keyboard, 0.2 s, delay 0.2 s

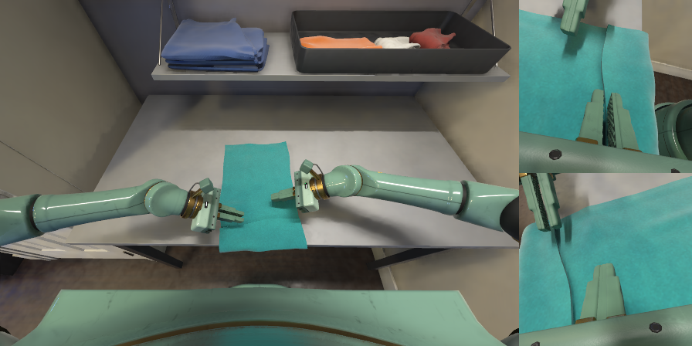R 49 513 256, -83 56 6, 6 -1 100, 0. L -58 511 193, 82 57 -1, -1 -1 -100, 7. Base. Head 0 56. Camera 563, 0 83 56, 100 0 0

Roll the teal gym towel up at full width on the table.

R> a14 f6 L> d16 f5 s2 j1 x7
